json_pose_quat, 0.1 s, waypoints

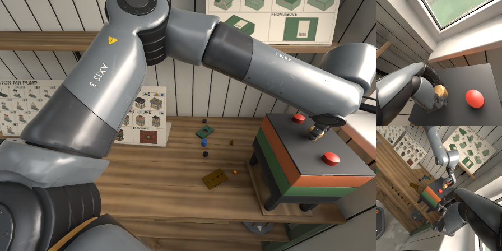R 291 -319 439, 1 0 -100, 77 64 1, 24, tips 16 26 124, 25 67 124, 6 67 125, -13 40 66. L 574 -119 314, 0 1 -100, -91 40 1, 27, tips 17 -24 123, 25 -66 124, 6 -68 124, -13 -40 61. Base. Head 30 42. Camera 123 42 617, 64 37 -67, 50 -87 0
{"right": {"position": [0.291, -0.319, 0.439], "rotation": [0.001, 0.424, 0.905, 0.003], "gripper": 0.024, "thumb": [0.016, 0.026, 0.124], "index": [0.025, 0.067, 0.124], "middle": [0.006, 0.067, 0.125], "ring": [-0.013, 0.040, 0.066]}, "left": {"position": [0.574, -0.119, 0.314], "rotation": [0.001, -0.546, 0.838, 0.004], "gripper": 0.027, "thumb": [0.017, -0.024, 0.123], "index": [0.025, -0.066, 0.124], "middle": [0.006, -0.068, 0.124], "ring": [-0.013, -0.040, 0.061]}, "base": [0.000, 0.000, 0.000], "head": [0.522, 0.733]}

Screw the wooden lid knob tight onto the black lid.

{"right": {"position": [0.290, -0.320, 0.439], "gripper": 0.025, "thumb": [0.017, 0.026, 0.124], "index": [0.025, 0.068, 0.124], "middle": [0.006, 0.066, 0.125]}, "left": {"position": [0.575, -0.119, 0.312], "rotation": [-0.002, -0.438, 0.899, 0.004], "gripper": 0.013, "thumb": [0.019, -0.052, 0.114], "index": [0.024, -0.052, 0.119], "middle": [0.006, -0.052, 0.118], "ring": [-0.013, -0.040, 0.060]}, "base": [0.000, 0.000, 0.001], "head": [0.512, 0.734]}
